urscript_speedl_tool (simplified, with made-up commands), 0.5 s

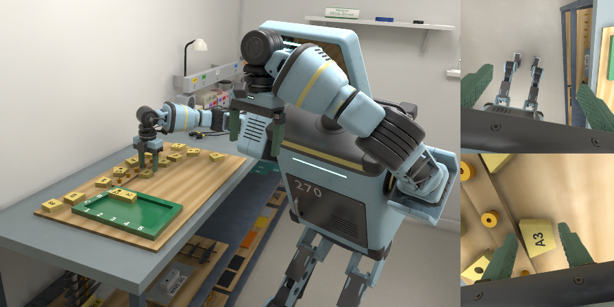R -288 623 1375, 0 100 0, 89 0 -46, 54. L 70 288 797, 0 100 -1, -74 0 68, 110. Base. Camera 1513, 2 37 93, 100 -6 0

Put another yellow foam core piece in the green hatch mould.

right: speedl(in_tool([0.001, 0.000, 0.021, 0.00, -0.01, 0.00]), a=5)
right: rq_move(149)
left: speedl(in_tool([0.000, 0.000, 0.000, 0.00, 0.00, 0.00]), a=5)
left: rq_move(0)
set_base([0.000, 0.000, 0.000])
